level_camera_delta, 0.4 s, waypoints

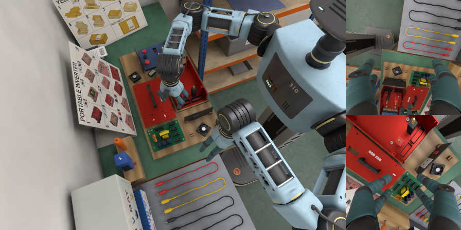R -43 731 426, 1 100 1, 87 -1 -49, 49, tips 19 -31 131, 19 34 132, -19 34 132, -19 -34 131. L 122 664 208, 0 100 0, -87 0 -50, 112, tips 19 66 131, 19 -66 131, -19 -66 131, -19 66 131. Base. Camera 896, -6 90 43, 100 6 0

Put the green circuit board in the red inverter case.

R470540430499439501482t500510498i500487498m500487498r500513498 L500500500500500500500 B500500500
